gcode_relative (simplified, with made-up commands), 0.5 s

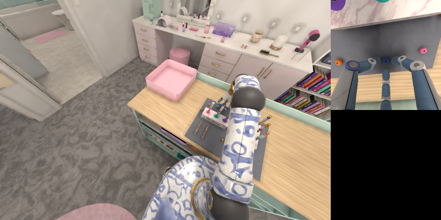R 643 97 43, 0 -1 -100, 62 78 -1, 29, tips 0 -22 146, 19 11 146, -19 11 146. Base. Camera 0 190 716, 47 31 -83, 55 -83 0

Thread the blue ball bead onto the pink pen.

G91 G1 X0.1 Y-0.2 Z-14.3 A0.0 B0.0 C0.0 S28.8
